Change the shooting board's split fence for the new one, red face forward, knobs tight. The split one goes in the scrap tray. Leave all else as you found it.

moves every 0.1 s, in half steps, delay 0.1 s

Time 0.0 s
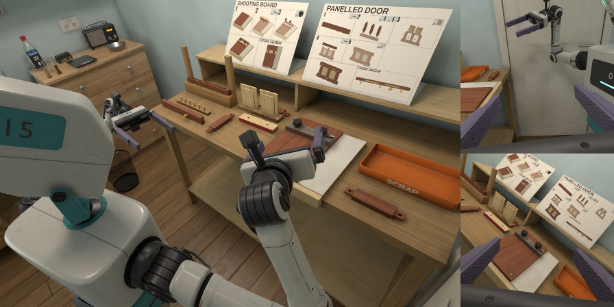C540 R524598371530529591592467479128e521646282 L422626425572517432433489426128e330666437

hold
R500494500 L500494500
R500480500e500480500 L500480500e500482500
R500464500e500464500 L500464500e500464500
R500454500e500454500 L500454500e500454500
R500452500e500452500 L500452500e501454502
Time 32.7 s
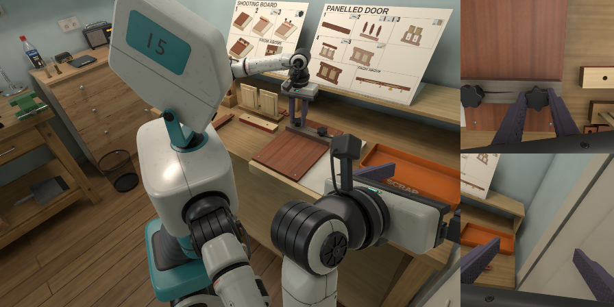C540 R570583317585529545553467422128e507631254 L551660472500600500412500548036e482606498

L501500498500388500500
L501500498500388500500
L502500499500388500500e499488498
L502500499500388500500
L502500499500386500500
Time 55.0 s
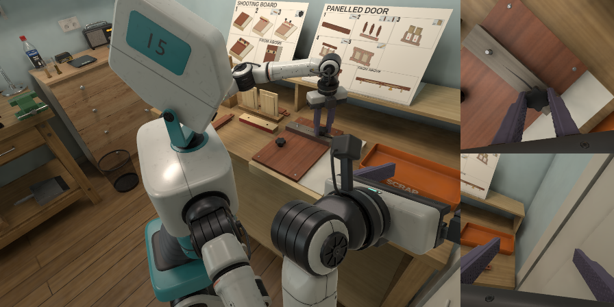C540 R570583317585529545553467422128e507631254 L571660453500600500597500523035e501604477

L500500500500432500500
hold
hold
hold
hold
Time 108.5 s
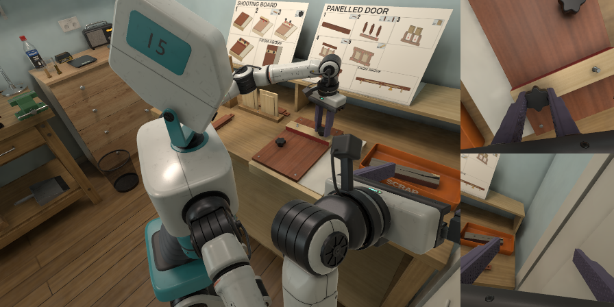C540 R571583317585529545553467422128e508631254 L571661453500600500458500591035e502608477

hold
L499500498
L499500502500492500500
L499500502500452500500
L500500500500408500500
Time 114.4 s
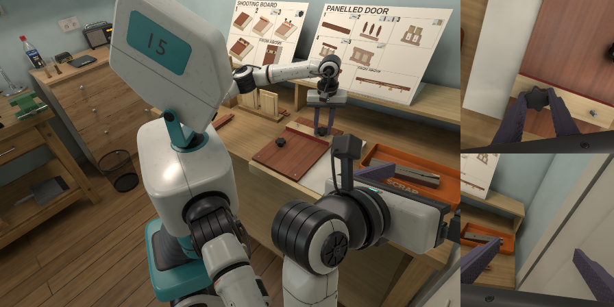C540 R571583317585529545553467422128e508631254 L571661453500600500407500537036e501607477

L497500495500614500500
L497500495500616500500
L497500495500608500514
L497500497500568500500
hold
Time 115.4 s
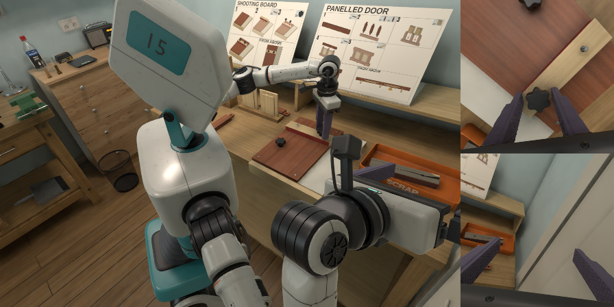C540 R570583317585529545553467422128e508631254 L571661452501600500486500599050e501609478

L500500500500408500500
L500500500500388500500e498490499
L500500500500386500500
L500500500498386499500
L500500500498386499500
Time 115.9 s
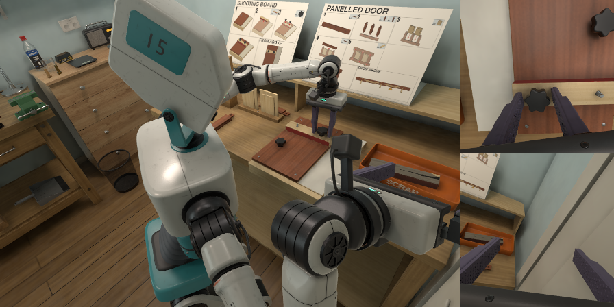C540 R570583317585529545553467422128e508631254 L571661452501600500414500551050e501607478

L500500500500386500500
L500500500500386500500
L500500500498384499500
L500500500498384499500
L500500500500386500500
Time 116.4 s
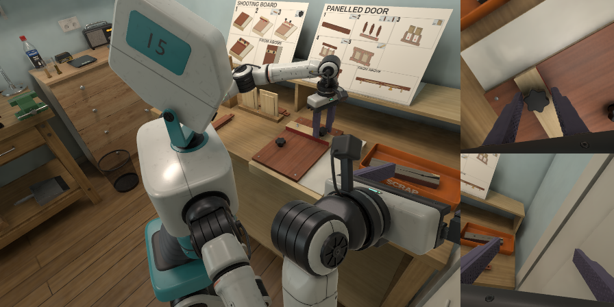C540 R570583317585529545553467422128e508631254 L571661452500600500415500447050e501606478

L500500500500386500500
L500500500498386499500
L500500500498386499500
L500500500500386500500
L500500500500384500500e499486498
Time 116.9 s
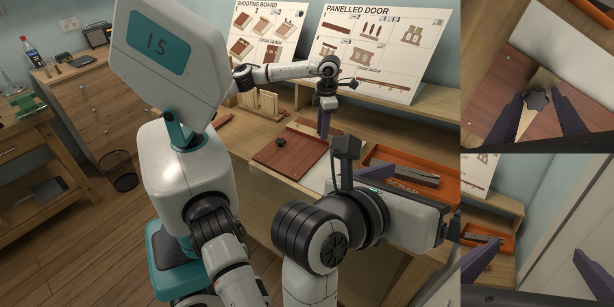C540 R570583317585529545553467422128e508631254 L571661452500600500507500400050e501606478

L500500500500384500500
L500500500500386500500
L500500500500386500500
L500500500500386500500
L500500500500386500500
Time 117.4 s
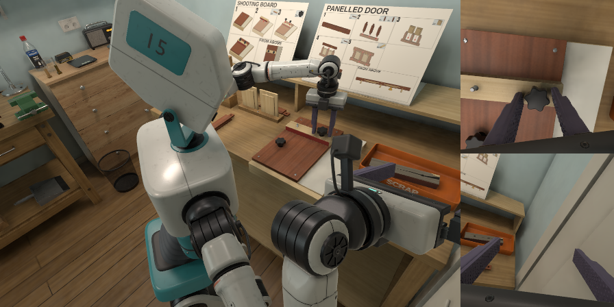C540 R571583317585529545553467422128e508631254 L571661452500600500592500460050e500603477

L500500500498386499500
L500500500498384499500
L500498500500392500460
L500498500500434500460
L500500500500478500460
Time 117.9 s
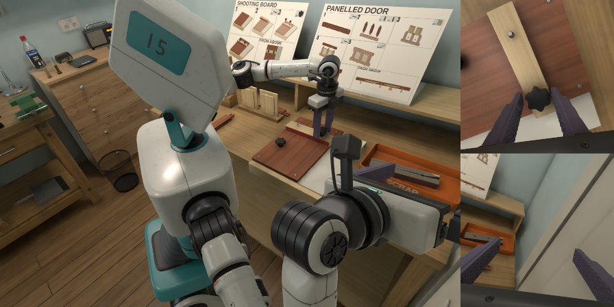C540 R570583317585529545553467422128e508631254 L571661452501600500582499558050e500602477

L500502500499498502460
L498502499499500502490
L498502499499500502490
L498502499499508502490
L496502499499548502500
L498502499499590502500
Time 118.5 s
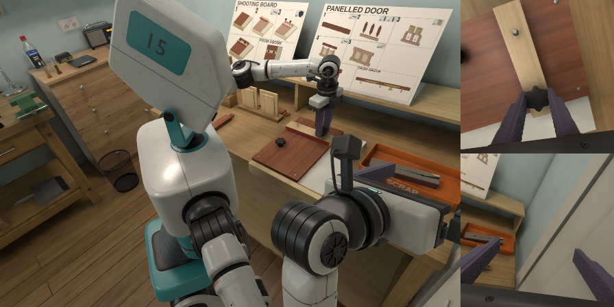C540 R570583317585529545553467422128e508631254 L571661452501600500583499555035e500601477

L498502499501608502500
L498502499501612502500
L498502499502612501500
L498502499502610501500
L500502500502610501500
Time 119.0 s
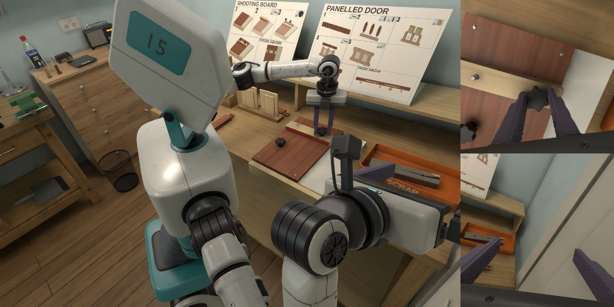C540 R571583317585529545553467422128e508631254 L571661452501600499591499458035e500604478

L500502500502612501500
L500502500502612499500
L501502498502610499500
L501502498502610499500
L501502498502612499500
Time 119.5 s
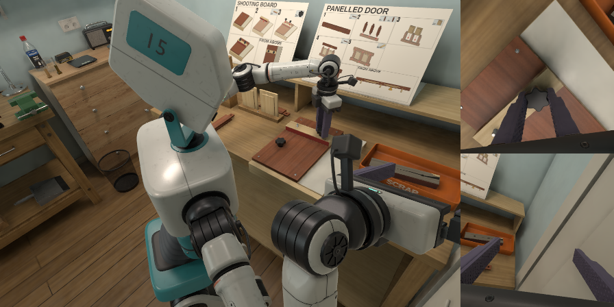C540 R571583317585529545553467422128e508631254 L571661453500600499509499400035e501605478

L501502498502612499500
L501502498501612496500
L501502496501612496500
L501502496501610498500
L501502496501610498500
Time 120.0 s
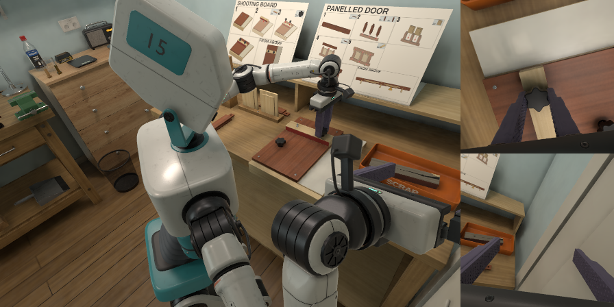C540 R571583317585529545553467422128e508631254 L571661453499600500418499443035e501607477

L501502496501612498500
L499502496499612498500
L499502496499608498500
L499502496499590498500
L499502496499570498500
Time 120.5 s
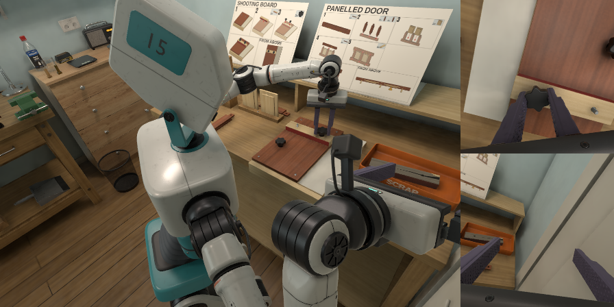C540 R571583317585529545553467422128e508631254 L571661453499600501408499540035e502607477

L497502495499560498500
L497502495498560499500
L497502495498560499500
L497502495498560499500
L497502495498560499500
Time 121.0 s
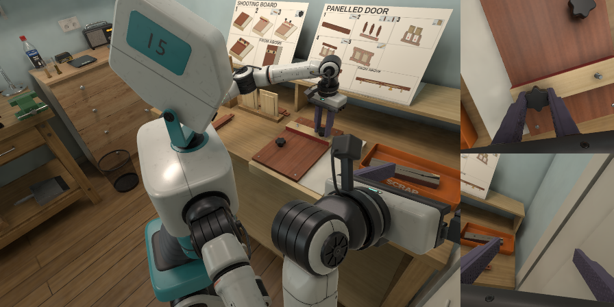C540 R571583317585529545553467422128e508631254 L571661453500600501444499583035e502608477

L497502497498558499500
L497502497498540499500
hold
hold
L500500500500500500500
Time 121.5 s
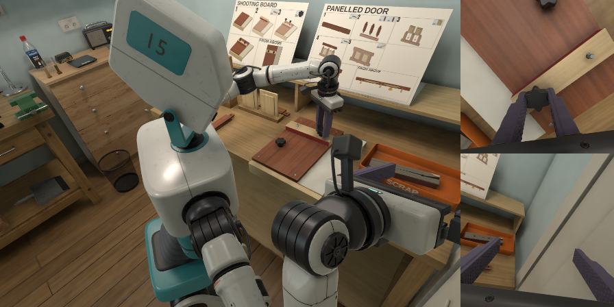C540 R571583317585529545553467422128e508631254 L571661453501600501471500596035e501608477

hold
hold
hold
L500500500500500500523
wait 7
L500500500500506500500
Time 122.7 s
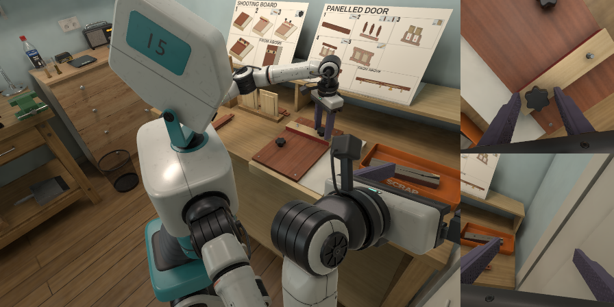C540 R570583317585529545553467422128e508631254 L571661453501600501471500596058e501608477

hold
L502500501498504499500
hold
L500500500
L498498499500498500500
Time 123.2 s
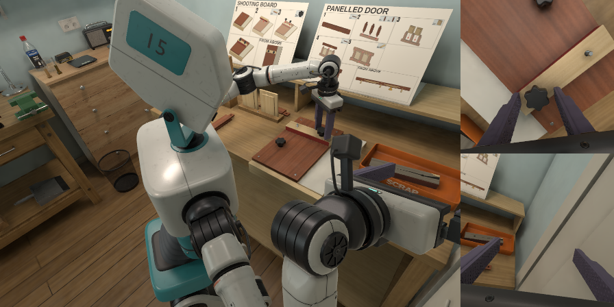C540 R570583317585529545553467422128e508631254 L571661453501600500475500597058e501608478

L498494499500486500500
L499488498500468500500
L497478497499438502500
L496468499499412502500
L494466498500400500500
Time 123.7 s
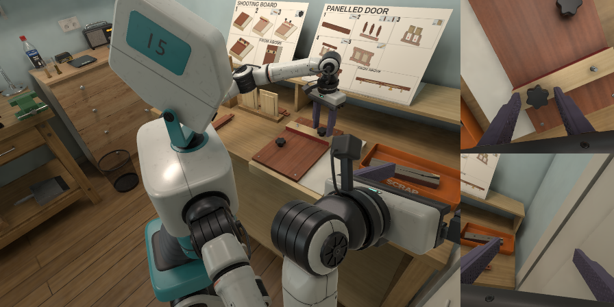C540 R571583317585529545553467422128e508631254 L571658453500600500443500582058e501607477

L488470499500394500500
L482476499500392500500
L475482500500392500500
L469488498500392500500
L463494498498392499500
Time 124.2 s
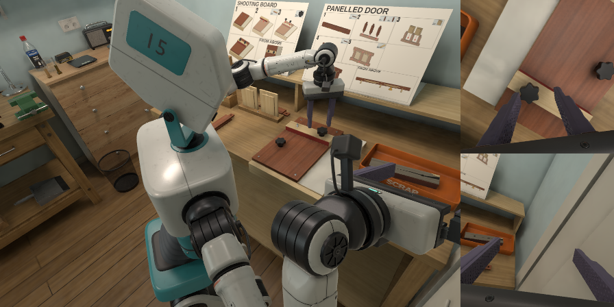C540 R571583317585529545553467422128e508631254 L566651452500600501400500495058e499603479

L461498498498394499500
L459498497498394501500
L459500497499392502500
L459500499499392502500e472486526
L459498499500392500500
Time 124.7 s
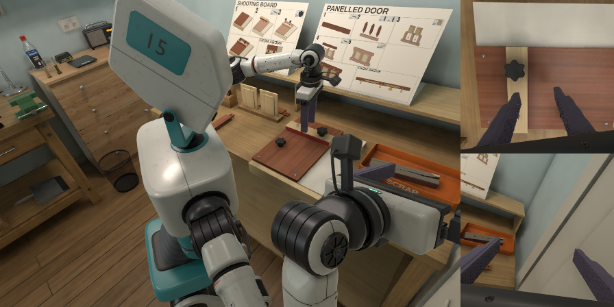C540 R571583317585529545553467422128e508631254 L555650451500600500452501412058e493602487

L457498497500392500500
L457500497498392501500
L459500497498392501500
L459498499499392502500
L459498499499392502500
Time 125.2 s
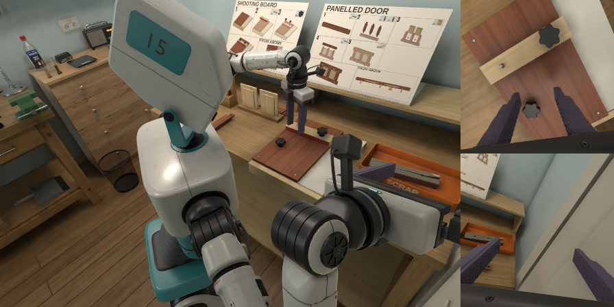C540 R571583317585529545553467422128e508631254 L544650451500600500550500413058e485598494

L459500497500394500500e469480515
L461502498500394500500
L463504498499394502500
L468508498499396502500
L476510498499416502500
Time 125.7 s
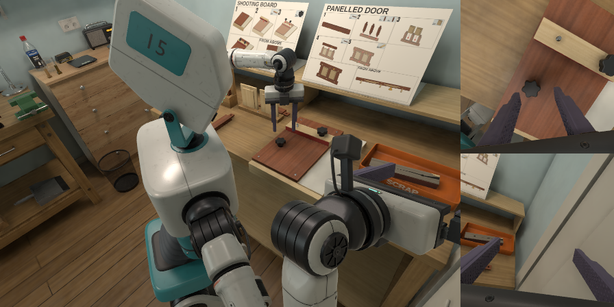C540 R570583317585529545553467422128e508631254 L533650450500600500600500496058e477594498

L488510499500444500500
L496508501500470500500
hold
hold
L500520500499502502500
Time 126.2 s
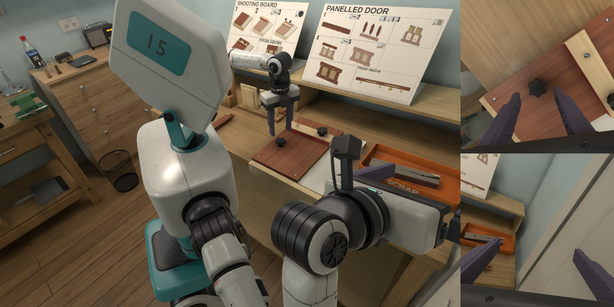C540 R570583317585529545553467422128e508631254 L530652450500600500594500533058e474593499

L500540500499504502500
L500552500498504499500
L500550500498504499500
L500544500
L500534500
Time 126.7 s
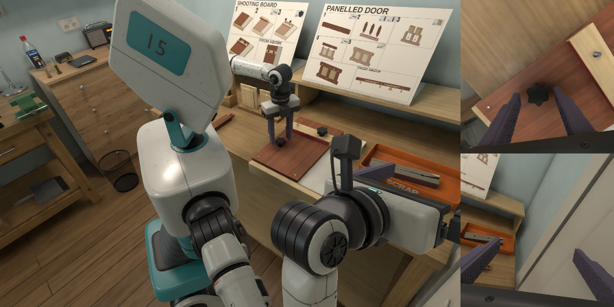C540 R570583317585529545553467422128e508631254 L530664450499600499595501530058e475597501

L500518500
hold
L500500500
L500500500500500500468e498492499
hold
hold
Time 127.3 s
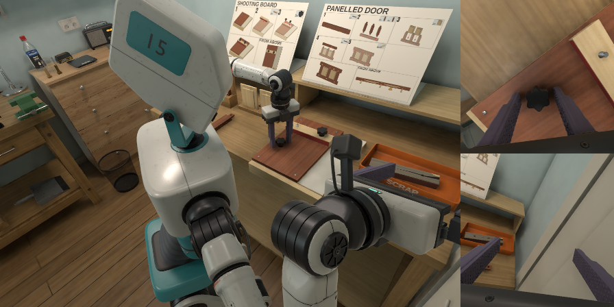C540 R571583317585529545553467422128e508631254 L530667450499600499595501530058e475599501

hold
hold
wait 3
L500486500
L500470500
L503450503
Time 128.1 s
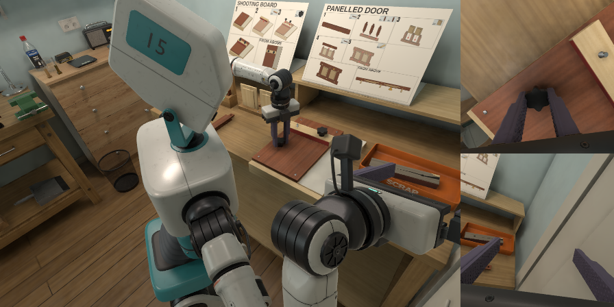C540 R571583317585529545553467422128e508631254 L530666450499600499595501530035e475598501

L508440508500498500500
L522450520500494500500
L536470536502492501500
L554486556502488501500
L567496567501486498500
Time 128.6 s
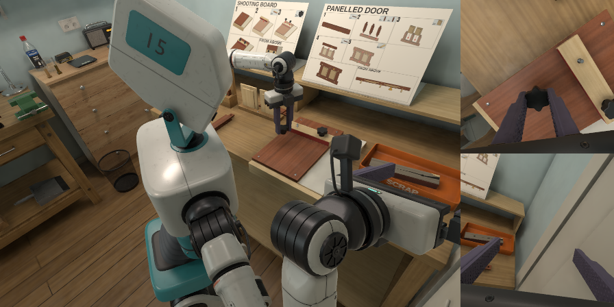C540 R570583317585529545553467422128e508631254 L535653455499600500594501533035e475594499

L565504567501486498500
L557508559502488499500
L539512539502492499500
L522514520502494499500
L508510508
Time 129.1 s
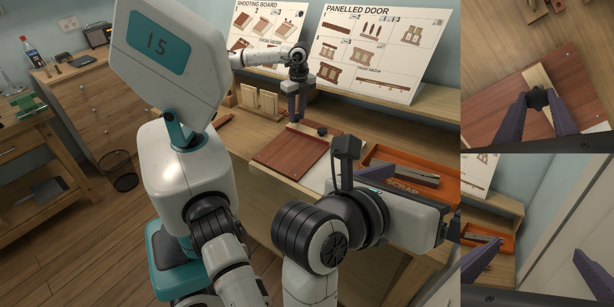C540 R571583317585529545553467422128e508631254 L550654471499600499590501544035e481597496

hold
hold
hold
L502502501
L502506501
L500510500498500499500
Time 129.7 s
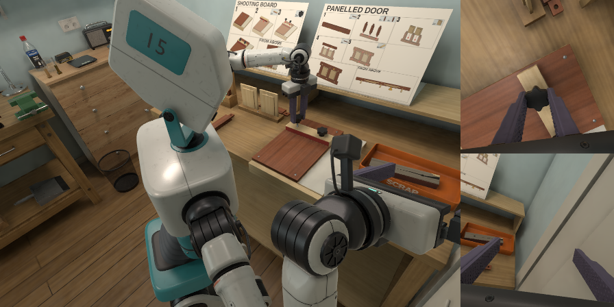C540 R570583317585529545553467422128e508631254 L551656472500600500589500545035e481597496

L500512500
L500512500
L500512500
L500510500
L500510500501500498500
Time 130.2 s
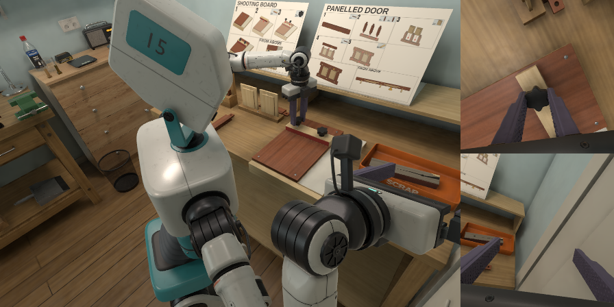C540 R571583317585529545553467422128e508631254 L551659472500600499589500545035e481599497

hold
hold
L502504501501546498500
L502504501501594498500
L502504501501610498500e499506502
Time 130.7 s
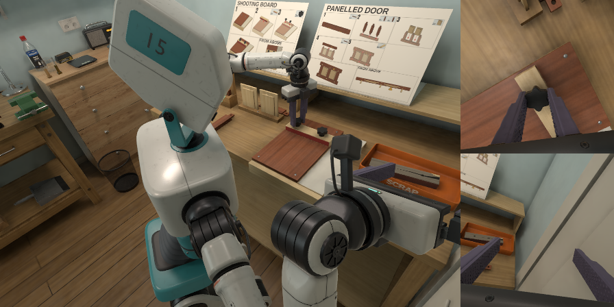C540 R570583316585529545553467422128e508631254 L551660472500600500595500533035e481600497

L502504501501612498500
L502504501501612498500
L502504501501612498500
L502504501501614498500
L504504499499614498500
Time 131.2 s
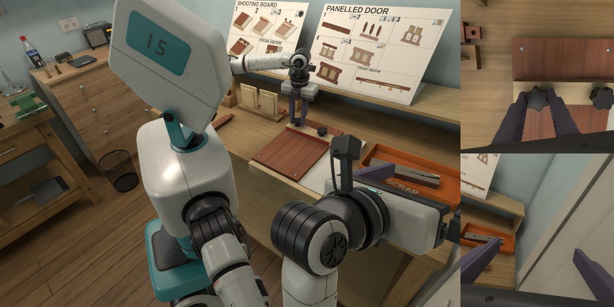C540 R570583317585529545553467422128e508631254 L551660472499600500576500435035e482602498

L504504499499612498500
L504504499499612498500
L504504499499612498500e499504502
L504504499499612498500
L502504499499612498500
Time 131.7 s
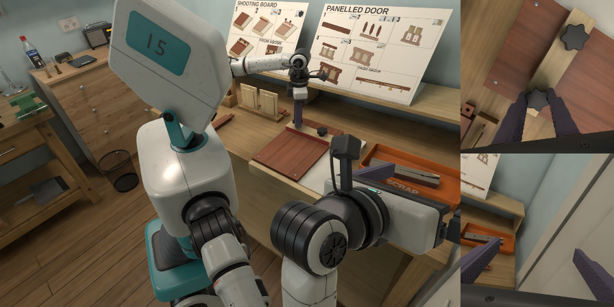C540 R570583317585529545553467422128e508631254 L551660472500600500480500402035e482604498

L502504499499612498500
L502504499498614499500
L503504497498614499500
L503504497498612499500
L503504497498612499500e502504501
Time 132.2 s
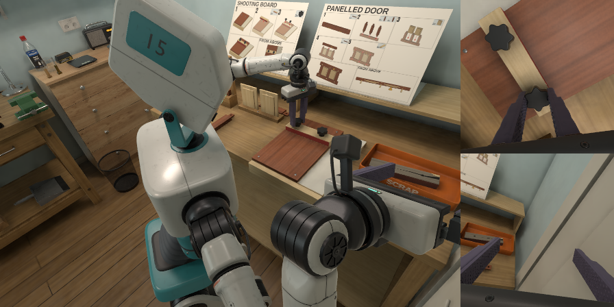C540 R570583317585529545553467422128e508631254 L551660472500600500405500469035e482606498

L503504497498612499500
L502504499500612500500
L501504498500612500500
L501504498500614500500
L501504498500614500500
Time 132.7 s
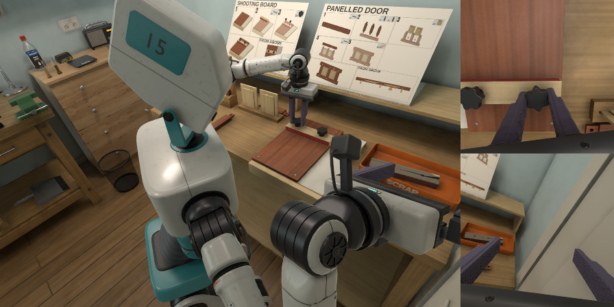C540 R570583317585529545553467422128e508631254 L551660472500600500426500567035e483608499

L501504498500604500514
L501504498500566500500
hold
hold
L500498500500492500500
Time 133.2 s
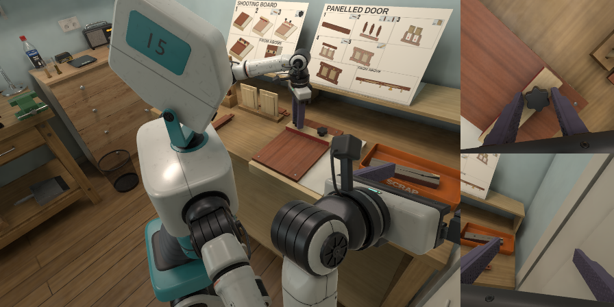C540 R571583317585529545553467422128e508631254 L551661472500600500488500599049e483609499

L500498500500452500500e498490499
L500500500500410500500
L500500500500390500500
L500500500498386499500
L500500500498384499500
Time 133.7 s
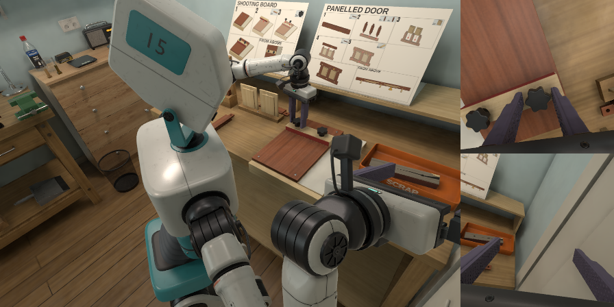C540 R570583317585529545553467422128e508631254 L551660472500600500437500577049e483608499

L500500500500384500500
L500500500500386500500e499486498
L500500500500386500500
L500498500498386499500
L500500500498386499500
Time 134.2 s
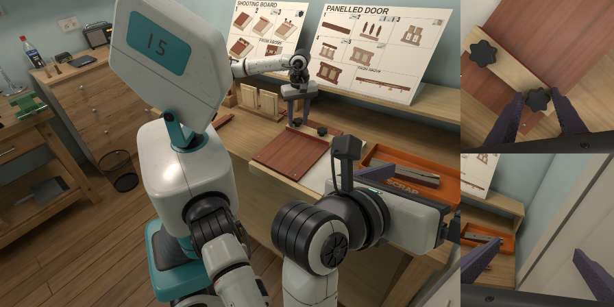C540 R571583316585529545553467422128e508631254 L551661472500600500402500479049e482606498

L500500500500384500500
L500500500500384500500
L500500500498386499500
L500500500498386499500
L500500500500386500500e499486498
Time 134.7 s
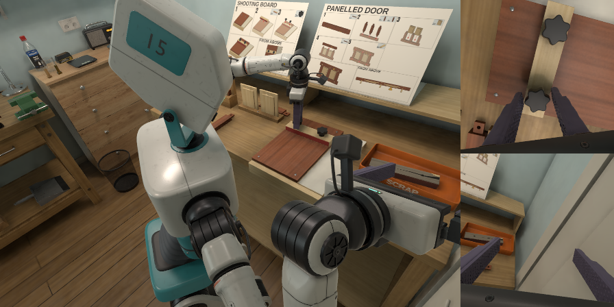C540 R571583317585529545553467422128e508631254 L551660472500600500474500404049e482605498

L500500500500386500500
L500500500500386500500
L500500500498386501500
L501500498498386499500
L500500500500384500500
